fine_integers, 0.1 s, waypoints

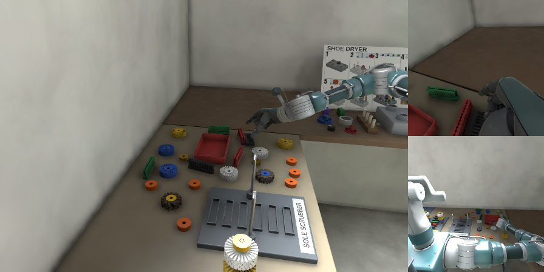R 551 -473 56, 70 11 -71, 16 -99 1, 72, tips 15 -12 123, 15 105 123, 6 44 74, -10 40 66, -22 39 60. Base. Camera 598 567 538, 12 -88 -45, -99 -14 1
55093,-47264,5563,-28437,-2365,-11715,7189,1501,-1237,12295,1517,10524,12336,574,4381,7447,-1010,4016,6600,-2153,3931,5953,0,0,0

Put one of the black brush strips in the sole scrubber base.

55118,-46828,3664,-28453,-2500,-11728,7246,1563,-1267,12291,1579,10532,12364,572,4380,7436,-919,4009,6602,-2126,3934,5964,55,-41,-8
